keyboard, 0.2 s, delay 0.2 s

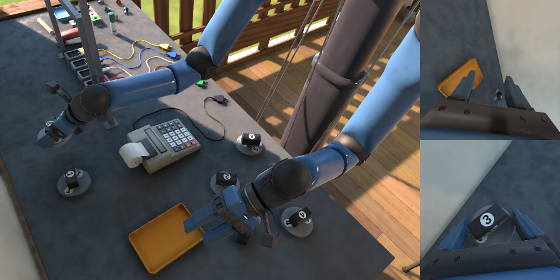R -395 719 577, -71 70 7, 20 11 97, 89. L 34 630 257, -77 58 -28, -62 -78 7, 60. Base. Camera 1678, 7 78 63, 100 -9 0

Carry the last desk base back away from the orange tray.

R> a1 f25 w10 i3 q1 x10
